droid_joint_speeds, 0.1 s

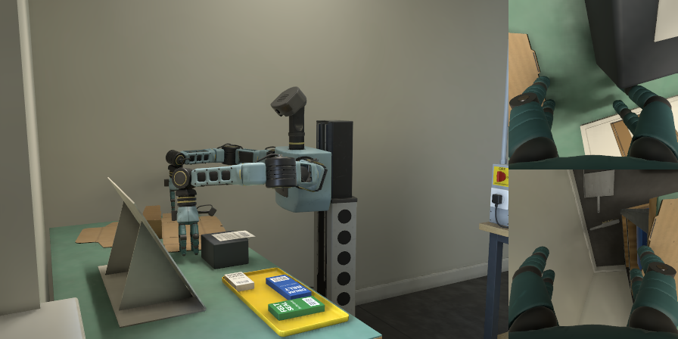R joints 94 57 -92 90 -97 97 122, 516 -352 27, 0 -20 -98, -1 98 -20, 112, tips 19 -66 131, 19 66 131, -19 63 133, -19 -66 131. L joints 109 56 -111 92 -89 91 125, 508 350 27, 0 20 -98, -1 98 20, 85, tips 19 37 131, 19 -65 131, -19 -65 132, -19 37 131. Torso joints 536. Base. Camera 590 1737 456, -20 -97 -13, -98 21 -1

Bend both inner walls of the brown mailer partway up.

[-0.02, 0.10, 0.10, -0.07, 0.24, -0.06, -0.15, 0.00, 0.000, 0.000, 0.000, 0.000, 0.000, 0.000, 0.000, 0.000, 0.000, 0.000, 0.000, 0.000, -0.03, 0.14, 0.11, -0.08, 0.20, -0.10, -0.20, 0.22, 0.000, 0.000, 0.000, 0.000, 0.000, 0.000, 0.000, 0.000, 0.000, 0.000, 0.000, 0.000, 0.000, 0.000, 0.000, 0.00]
